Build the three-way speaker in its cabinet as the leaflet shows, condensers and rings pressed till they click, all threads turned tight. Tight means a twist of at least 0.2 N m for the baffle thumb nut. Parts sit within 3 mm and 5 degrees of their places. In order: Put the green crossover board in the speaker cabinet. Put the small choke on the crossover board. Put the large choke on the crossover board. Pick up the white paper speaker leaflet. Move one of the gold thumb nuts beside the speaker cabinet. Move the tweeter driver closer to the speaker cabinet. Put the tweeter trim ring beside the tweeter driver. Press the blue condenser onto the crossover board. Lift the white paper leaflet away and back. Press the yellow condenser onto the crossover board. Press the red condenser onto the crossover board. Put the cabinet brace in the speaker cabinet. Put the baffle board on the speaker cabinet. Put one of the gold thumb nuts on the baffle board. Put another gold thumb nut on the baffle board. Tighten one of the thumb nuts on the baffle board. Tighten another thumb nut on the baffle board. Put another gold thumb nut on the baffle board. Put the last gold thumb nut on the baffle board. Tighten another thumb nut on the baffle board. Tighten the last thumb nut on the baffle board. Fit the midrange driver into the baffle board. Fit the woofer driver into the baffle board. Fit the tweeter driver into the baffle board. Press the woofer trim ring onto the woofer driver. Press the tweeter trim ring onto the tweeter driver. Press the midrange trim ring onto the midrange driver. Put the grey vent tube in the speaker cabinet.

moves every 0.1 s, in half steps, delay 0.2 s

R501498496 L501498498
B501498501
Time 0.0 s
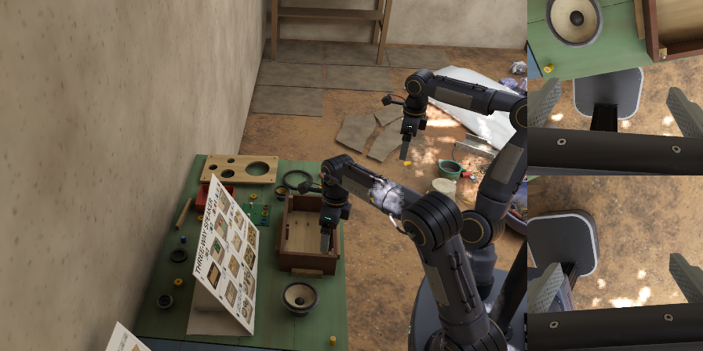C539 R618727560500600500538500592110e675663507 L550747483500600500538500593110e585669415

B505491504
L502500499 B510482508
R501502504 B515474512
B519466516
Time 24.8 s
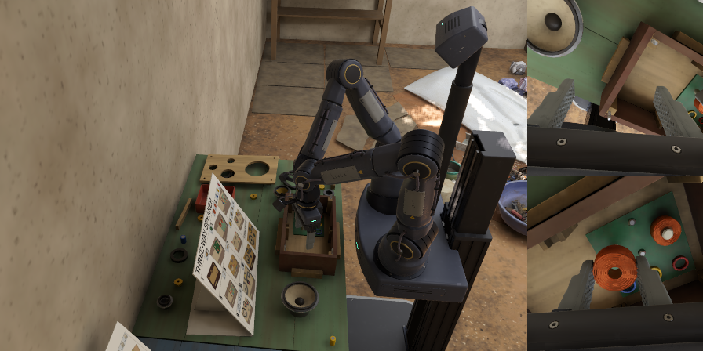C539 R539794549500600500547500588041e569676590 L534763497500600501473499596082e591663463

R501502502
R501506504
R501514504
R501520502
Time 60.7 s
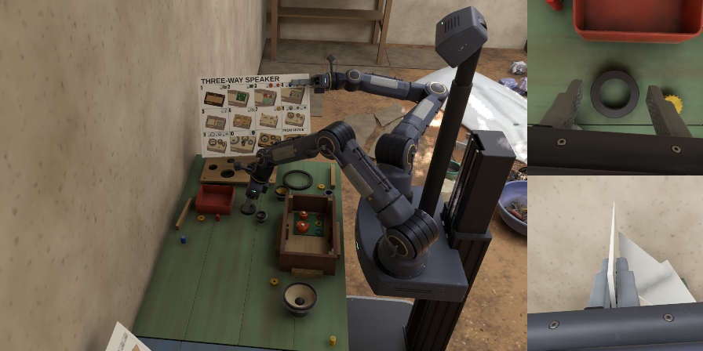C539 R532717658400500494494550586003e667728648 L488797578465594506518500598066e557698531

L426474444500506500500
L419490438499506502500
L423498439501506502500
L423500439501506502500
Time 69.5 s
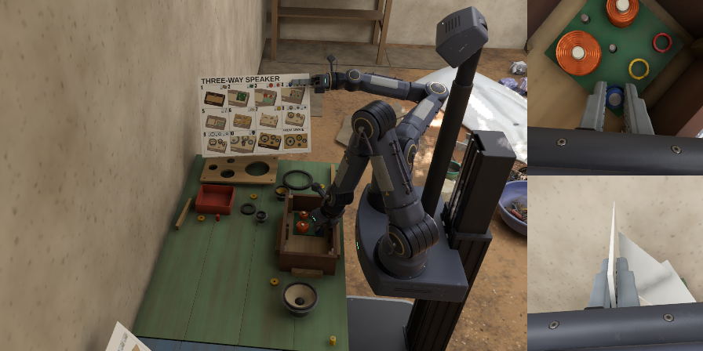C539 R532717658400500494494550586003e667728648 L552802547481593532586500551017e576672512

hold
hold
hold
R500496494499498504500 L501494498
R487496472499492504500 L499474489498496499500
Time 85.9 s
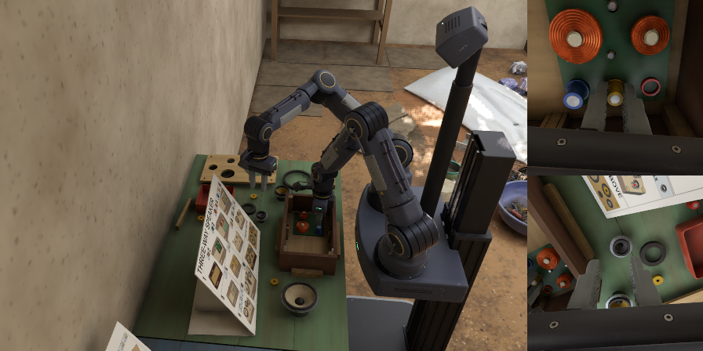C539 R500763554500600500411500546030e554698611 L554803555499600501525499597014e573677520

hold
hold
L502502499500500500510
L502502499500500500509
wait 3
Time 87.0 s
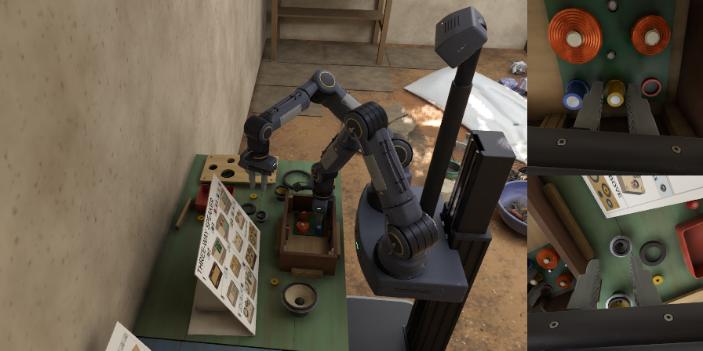C539 R499762555500600500411500545030e554698611 L554802555500600501525500597023e574676519

R426502558498480501500 L480422451
R416506558498478501500 L472424428
R408512549499476502500 L467432418
R413530524499476502500 L466440414
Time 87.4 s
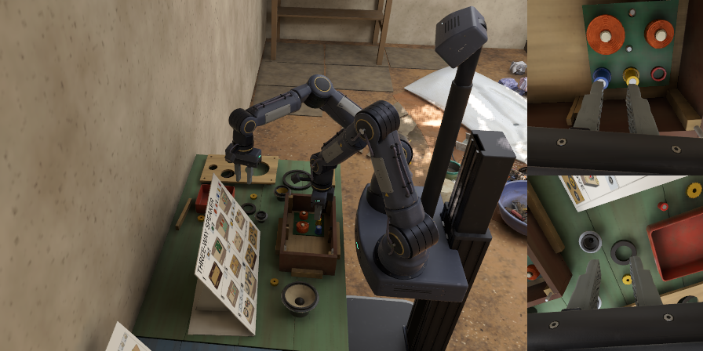C539 R483763567500600498406501533030e549704610 L550786546499600501525499597023e578667502

R424552489499478502500 L466442414
R442574469499476502500 L464440411
R463592467499476502500e470570459 L465440409
R481594478499482504500e479562486 L468446421
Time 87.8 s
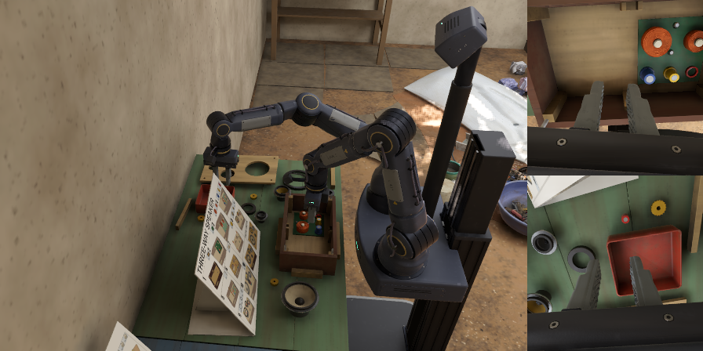C539 R467774568501600497401501516030e540718598 L542773527500600501525499597023e583663482

R494584490499490502500 L472454434
R501556498 L483468456
R502526499499500502500 L493484479
R502504499 L499498496
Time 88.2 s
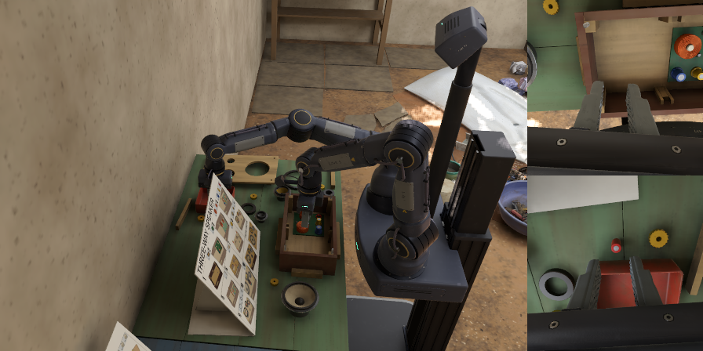C539 R464791565500600497400501507030e537728596 L536763513500600501525499597023e588662470

L502500501498500499500
hold
hold
hold
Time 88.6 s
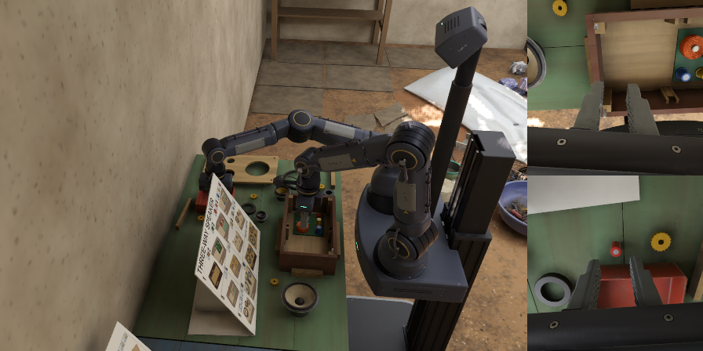C539 R464792565500600497400500507030e537728597 L536763512500600500525500597023e588662471

R502522501
R500546500
R502556501
R502548501
R502536501
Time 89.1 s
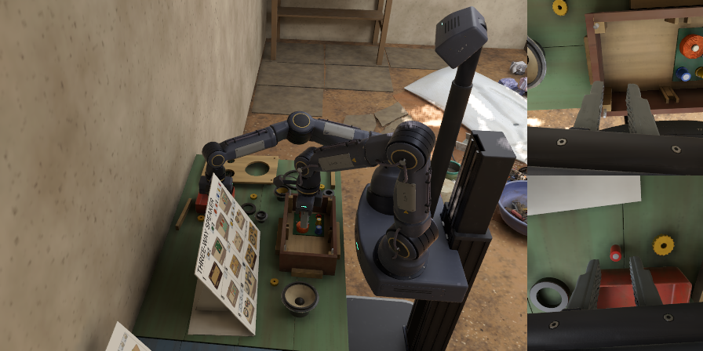C539 R464798565500600497400500507030e536732597 L536763512500600500525500597023e588662471

R502522501
hold
hold
hold
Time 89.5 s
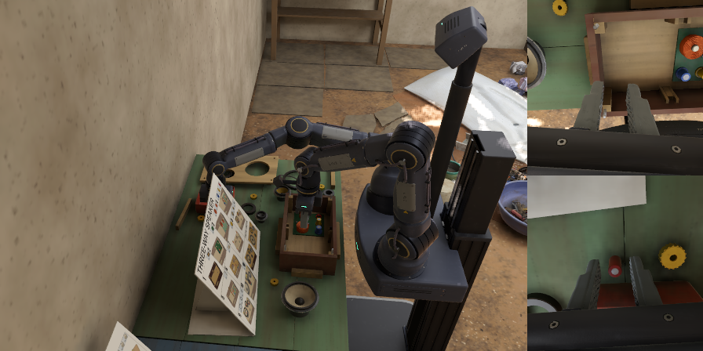C539 R464806565500600497400500507030e536734597 L536763512500600500525500597023e588662471

hold
hold
R501498498
hold
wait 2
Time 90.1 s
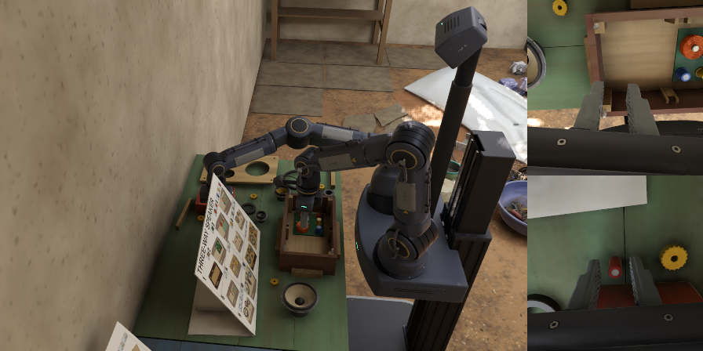C539 R464806565499600497400500507030e536735596 L536763512500600500525500597023e588662471

R502498501500500500470
hold
hold
hold
hold
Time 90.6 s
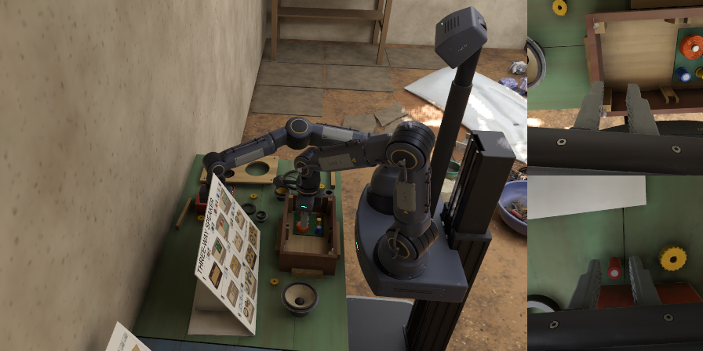C539 R464806565500600497400500507014e536735596 L536763512500600500525500597023e588662471

hold
R502492501
R504464501
R506432502
R516410511500508500500
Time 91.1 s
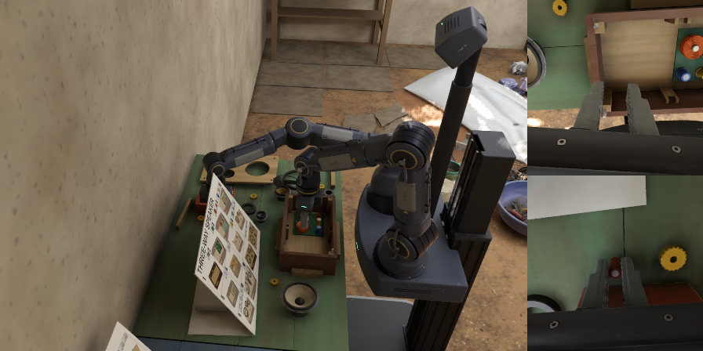C539 R464804565500600497400500507012e536733597 L536763512500600500525500597023e588662471

R527404522500514500500e520446539
R550418537498518499500
R576438542498520499500
R596462529501522498500
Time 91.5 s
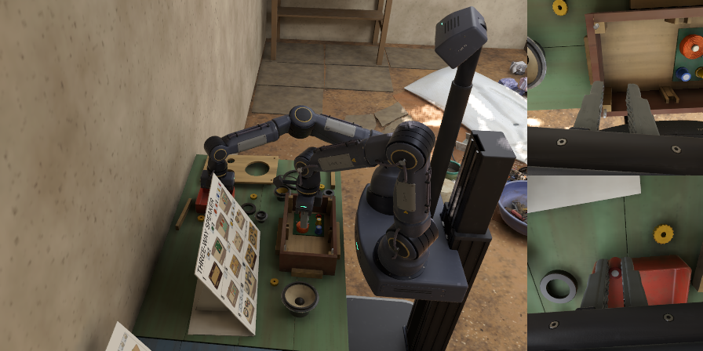C539 R467786568499600496401499514012e541720606 L536763512500600500525500597023e588662471

R608480507501522498500
R614492494501522498500e557452557
R613496488499520498500
R612500485499520498500
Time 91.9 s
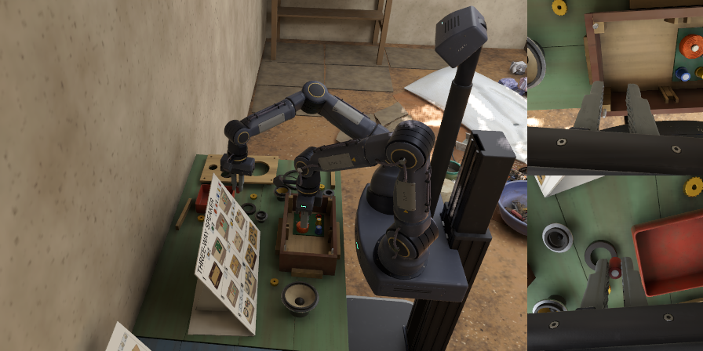C539 R488779573498600497405499530012e554707622 L536763512500600500525500597023e588662471

R614500484499522498500
R612500485500522500500e551456518
R612500483500522500500e552458514
R612500483499522498500e552456508
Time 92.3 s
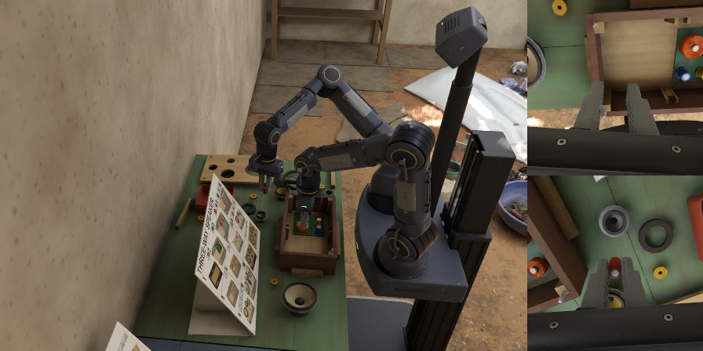C539 R512778570498600497411499545012e566696627 L536763512500600500525500597023e588662471

R611500483499520498500e551456502
R611504483498520499500e551458497
R610514485498522499500e544462491
R592538488499522498500e514482487
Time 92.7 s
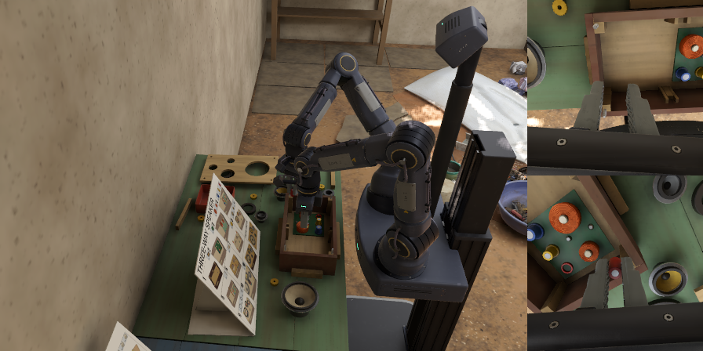C539 R537779567497600497419499559012e578686628 L536763512500600500525500597023e588662471

R574564489501520498500e481502485
R539572492500512500500e456522488
R516568494
R504540499
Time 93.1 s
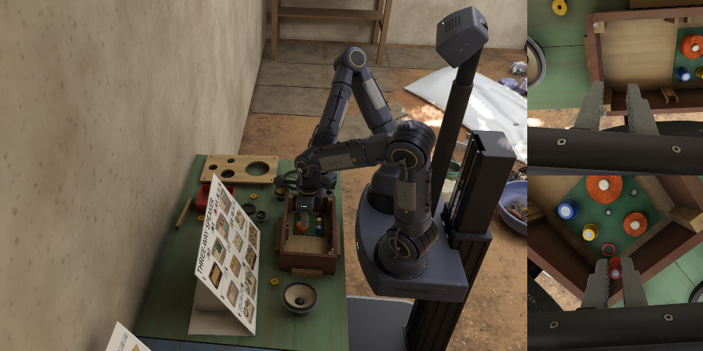C539 R554789564497600498429499570012e576685625 L536763512500600500525500597023e587662471

R502510501500500500500
hold
hold
hold
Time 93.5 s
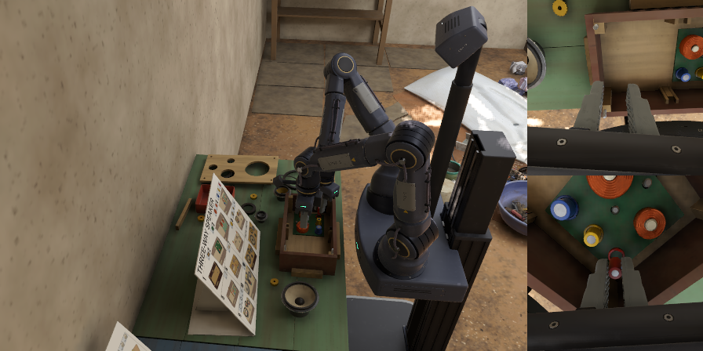C539 R555796564497600498430500571012e571688624 L536763512500600500525500597023e588662471

R502500499
R502502499
R500504500
R498512501
R500522500
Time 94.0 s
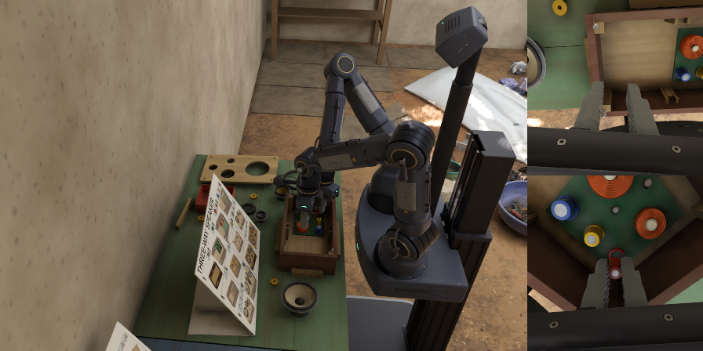C539 R555796564497600498430500571012e571688624 L536763512500600500525500597023e588662471

R502524499
R502518499
R502510501
hold
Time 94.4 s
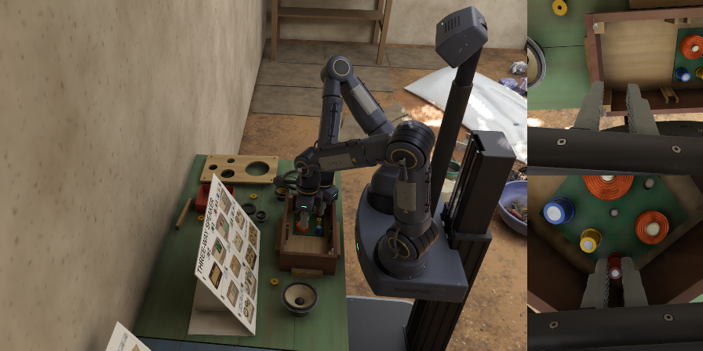C539 R555801564497600498430500571012e567691623 L536763512500600500525500597023e588662471

hold
R502506501
R500512500
R500516500
R501520498
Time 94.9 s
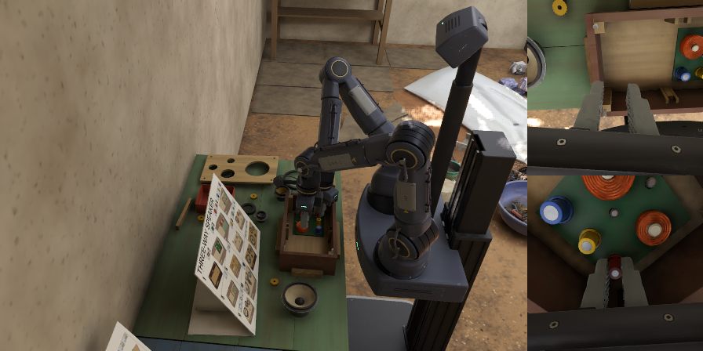C539 R555802564497600498430500571012e567691623 L536763512500600500525500597023e587662471

hold
hold
R502514501
hold
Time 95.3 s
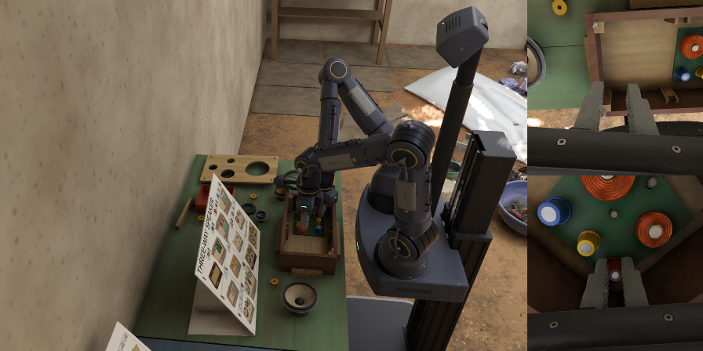C539 R555803564497600498430499571012e566692623 L536763512500600500525500597023e587662471

R502508501
R502500501
hold
hold
R502500499500502500513
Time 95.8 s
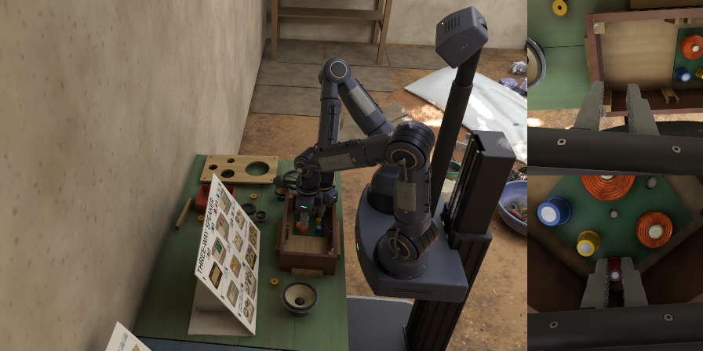C539 R555803564497600498430500571012e566692623 L536763512500600500525500597023e587662471

hold
R502500501500500500500
hold
hold
hold
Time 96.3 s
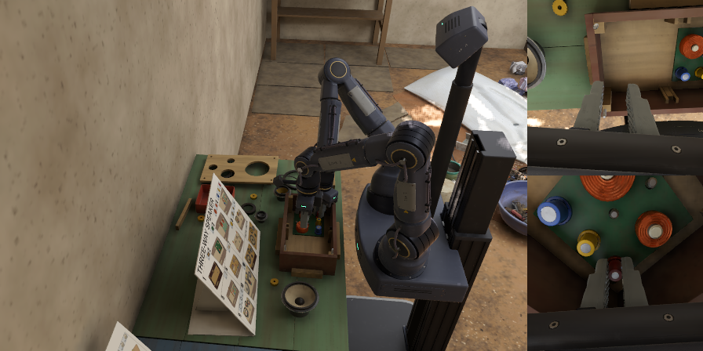C539 R555803564497600498430500571018e566692623 L536763512500600500525500597023e588662471

R502494499
R502466499
R500432500
R496408501e573454514
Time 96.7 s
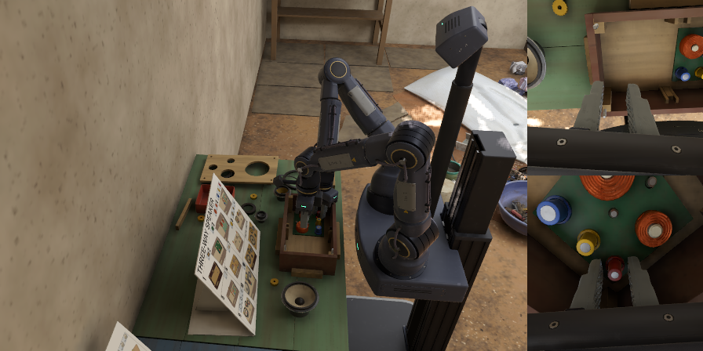C539 R555801564498600498430500571025e569690623 L536763512500600500525500597023e588662471

R486398505502498501500e577456513
R461410512505494504500e556470507
R434428521507490506500e526488505
R412462527507490504500e488512507
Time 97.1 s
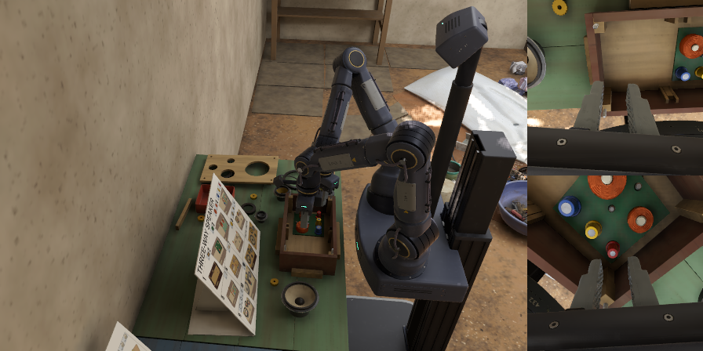C539 R552782565496600499429498571025e584680625 L536763512500600500525500597023e588662471

R398488532507490504500e461528508
R392504532507490506500e450538507
R395508533506492508500e451538503
R395510533508492508500e450538501
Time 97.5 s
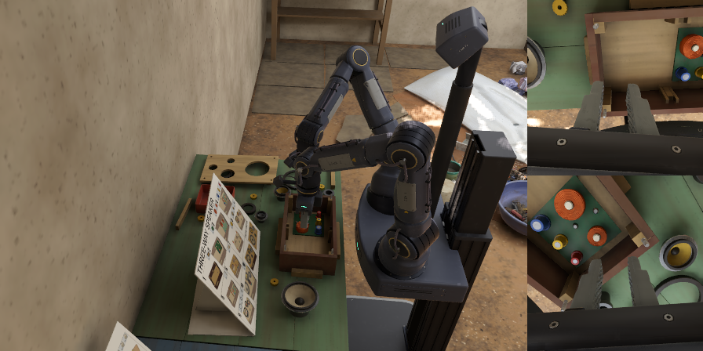C539 R532775571493600503424493565025e578685627 L535763512500600500525500597023e588662471

R392508532508490508500e449540496
R392510532506490508500e450540492
R393510535506490508500e451542491
R393510533508490510500e452542487
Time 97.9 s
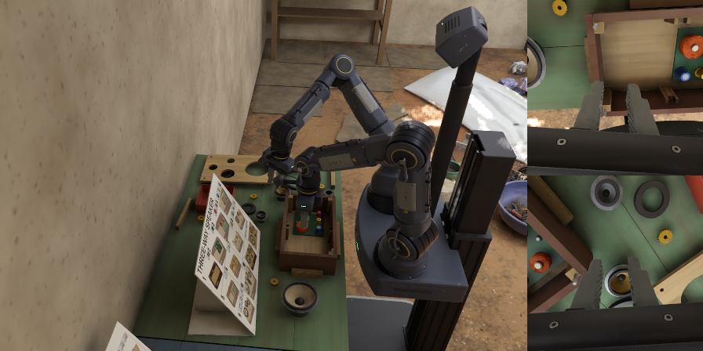C539 R508777579488599507420486559025e567694626 L536763512500600500525500597023e588662471

R391510534508490510500e450548484
R392510530506490510500
R392510532506490510500
R390510532508490510500
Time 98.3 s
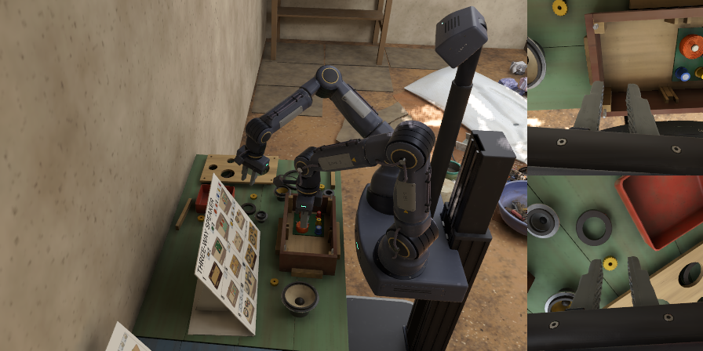C539 R485779586482598510417480552025e557704623 L536763512500600500525500597023e588662471

R392510532508490510500
R394512531506490510500
R396518531506490510500e446572446
R423532522504492507500e457568453
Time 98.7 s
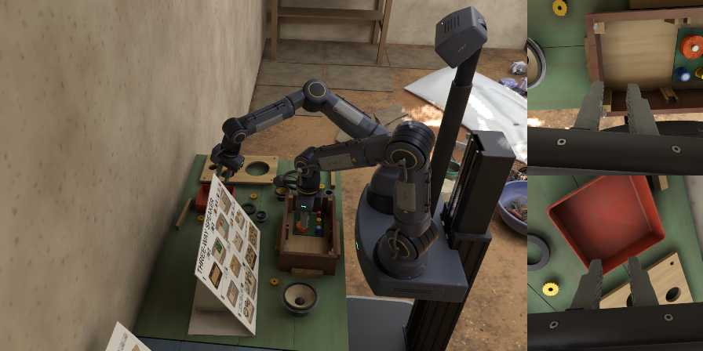C539 R461782593476596512415473545025e546715614 L536763512500600500525500597023e588662471

R453540514504496507500e474550468
R479526507503498505500e488528484
R494508500e497516495
Re499506498
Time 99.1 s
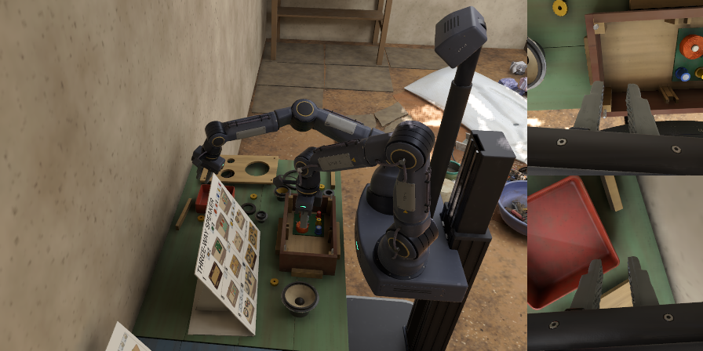C539 R447789597471595513414468540025e540726607 L536763512500600500525500597023e588662471

hold
hold
hold
hold
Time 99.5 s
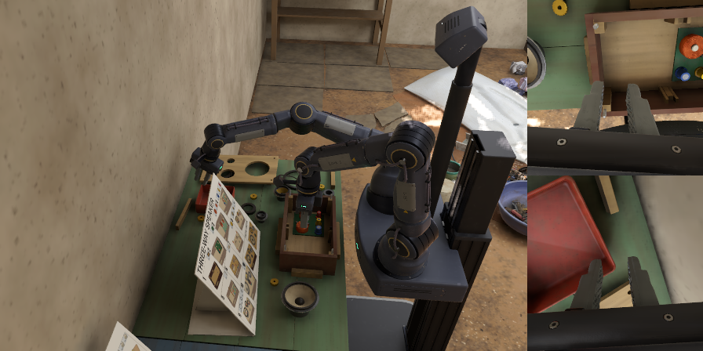C539 R446789597471595513414468540025e540726607 L536763512500600500525500597023e588662471

B500497505
B500490519
B499480536
B499472550
B500470555
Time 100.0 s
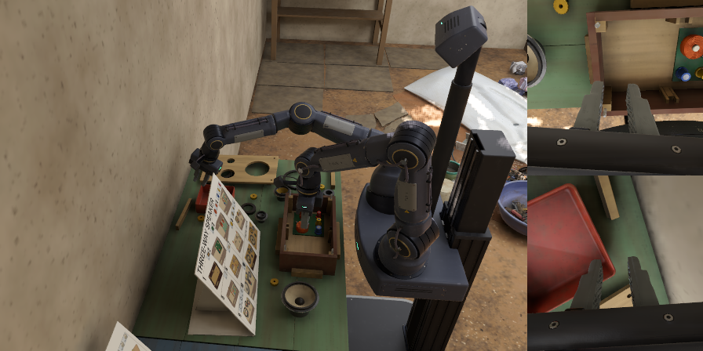C539 R444789593470595512413468536025e536726607 L537763511500600500521500598023e592662473

B500471553
B500476544
B499485527
hold
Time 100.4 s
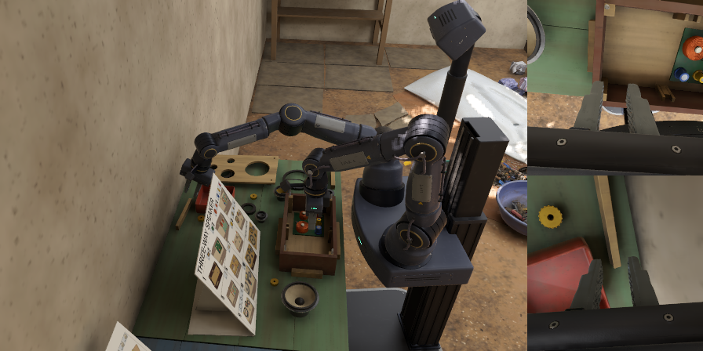C539 R438789576469595507408468522025e527726604 L542763510500600500506500600023e602662480

hold
hold
hold
hold
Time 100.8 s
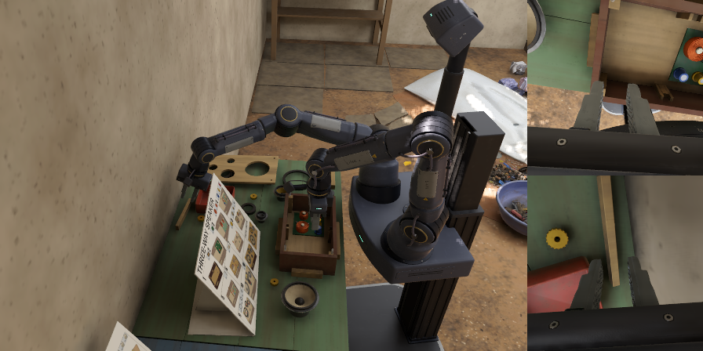C539 R437789573468595507407468519025e526726603 L543763510500600500503500600023e603662481

R500524494
R495548488
R494556492
R494546500499502502500
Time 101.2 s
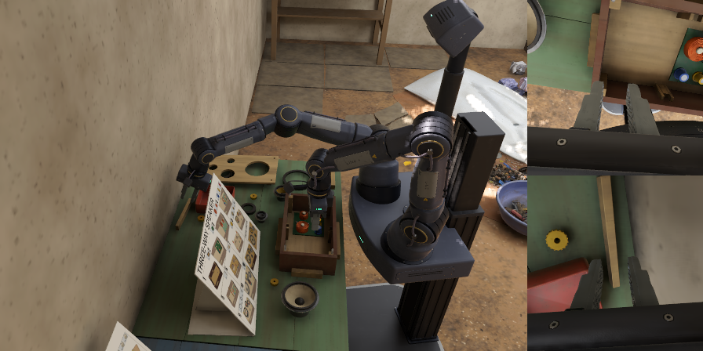C539 R436793572469595506407468519025e525730601 L543763510500600500503500600023e603662481

R493540502
R491532502
R493524502
R498514501
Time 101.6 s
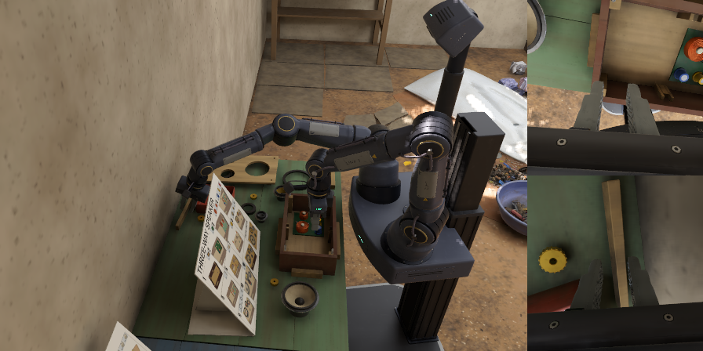C539 R434803572468595506408467520025e524736599 L543763510500600500503500600023e603662481

R499506502
hold
hold
hold
